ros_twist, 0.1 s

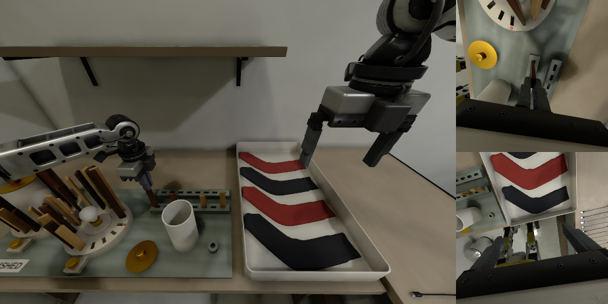R 353 -197 375, 0 0 -100, 0 -100 0, 110. L 474 277 163, 0 0 -100, 100 -1 0, 7. Base. Camera 128 2 547, 82 2 -58, 2 -100 0

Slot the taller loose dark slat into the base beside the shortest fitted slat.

right_twist: {linear: {x: 0.000, y: 0.000, z: 0.000}, angular: {x: 0.00, y: 0.00, z: 0.00}}
right_gripper: {position: 0.110}
left_twist: {linear: {x: -0.069, y: 0.034, z: 0.024}, angular: {x: 0.00, y: 0.00, z: -0.47}}
left_gripper: {position: 0.000}
cmd_vel: {linear: {x: 0.000, y: 0.000}, angular: {z: 0.00}}
